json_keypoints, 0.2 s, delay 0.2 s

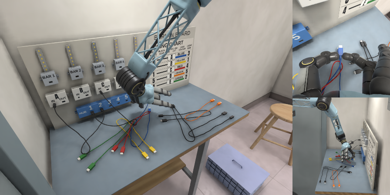R 788 213 79, 56 -38 -74, -41 -90 15, 7, tips 0 -18 158, 30 113 166, 0 13 160, -30 113 166. Camera 146 392 505, 83 -22 -51, -27 -96 -3
{"arm": {"points": [721.0, 258.9, 167.7, 793.8, 225.3, 77.4, 782.5, 200.7, 81.6], "thumb": [0.0, -17.9, 158.3], "index": [30.3, 112.9, 166.1], "middle": [0.0, 12.7, 160.4], "ring": [-30.3, 113.5, 166.1]}}

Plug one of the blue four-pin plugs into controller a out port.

{"arm": {"points": [684.5, 216.1, 241.2, 756.4, 181.5, 150.9, 748.8, 163.3, 154.1], "thumb": [0.0, -9.4, 153.8], "index": [30.3, 110.1, 167.8], "middle": [0.0, 0.2, 153.4], "ring": [-30.3, 113.3, 166.6]}}
